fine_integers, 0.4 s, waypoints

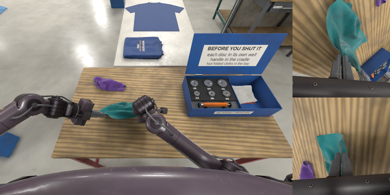R 444 18 129, 35 3 -94, -94 0 -35, 2. L 427 231 144, 26 -55 -79, 70 -46 55, 2. Base. Head 0 56. Camera 125 3 749, 56 0 -83, 0 -100 0
44439,1813,12915,-20206,20052,-3381,198,42721,23056,14376,22422,10788,-31,188,0,0,0,-10,9788

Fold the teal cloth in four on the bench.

41275,1528,9997,-20903,20733,-2347,342,39198,22635,11185,24704,8738,1011,171,-2,70,2,-6,9787
